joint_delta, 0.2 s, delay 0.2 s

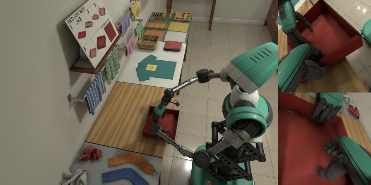R joints 62 31 -70 85 68 -52 -12, 540 -21 17, 1 0 -100, 52 85 0, 49, tips 15 20 124, 21 85 125, 4 82 125, -12 85 122, -27 87 109. L joints 49 31 -39 78 75 -84 -64, 522 150 21, 1 10 -99, 0 99 10, 3, tips 16 -45 123, 21 -63 124, 5 -64 124, -12 -64 121, -27 -64 108. Torso joints 256. Base. Camera 359 1027 1303, 22 -70 -68, -96 -26 -6

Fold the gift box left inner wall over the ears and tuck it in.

R493495492483501503487509t499490501i500498500m500501501r500500500 L513488478483470496511497t503469482i499520492m500511496r500505498l500500500 T499
